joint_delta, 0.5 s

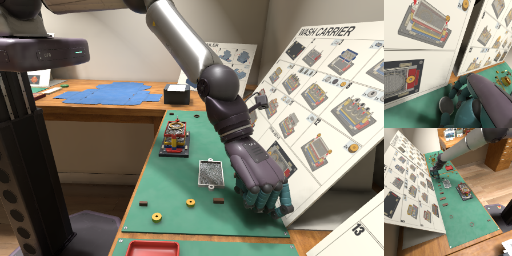R joints -6 88 -48 54 59 22 3, 740 -213 894, 0 0 -100, 76 -65 0, 17, tips 17 24 107, 17 69 108, 6 43 65, -10 41 58, -21 41 53. Torso joints 854. Base. Camera 690 -547 1186, -21 89 -39, 97 24 3

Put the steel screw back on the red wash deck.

R494475512528500495477485t500504499i501495498m500501499r500500500l500501499 B500500500
